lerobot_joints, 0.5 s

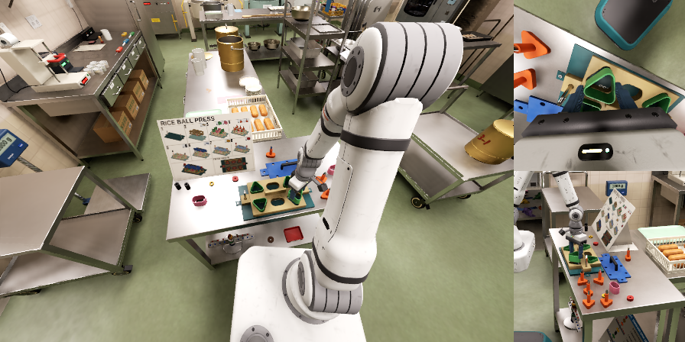R joints 1 21 138 0 21 -45, 408 -3 83, 0 0 -100, -70 72 0, 57. Torso joints 560. Camera -1 154 735, 62 3 -78, 5 -100 0
{"j1.pos": 0.5, "j2.pos": 21.3, "j3.pos": 137.8, "j4.pos": 0.1, "j5.pos": 20.7, "j6.pos": -44.7, "grip.pos": 52, "t1.pos": 560.0}

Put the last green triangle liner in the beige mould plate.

{"j1.pos": 0.5, "j2.pos": 23.5, "j3.pos": 137.8, "j4.pos": 0.2, "j5.pos": 18.6, "j6.pos": -44.7, "grip.pos": 49, "t1.pos": 559.9}
